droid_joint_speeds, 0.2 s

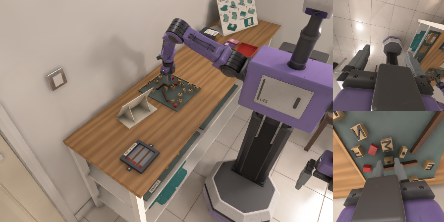R joints 152 59 -94 97 68 -46 145, -33 -674 48, 0 0 -100, 100 -6 0, 31. L joints 146 8 26 56 19 -117 55, 573 192 469, 0 0 -100, 0 -100 0, 94. Torso joints 780. Base. Camera 1018 36 1033, -58 -40 -71, -57 82 0

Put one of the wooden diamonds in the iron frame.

[0.00, 0.09, 0.05, -0.04, 0.00, 0.08, -0.04, 0.67, 0.00, 0.01, 0.00, 0.00, 0.00, 0.00, -0.01, 0.00, 0.000, 0.000, 0.000, 0.00]
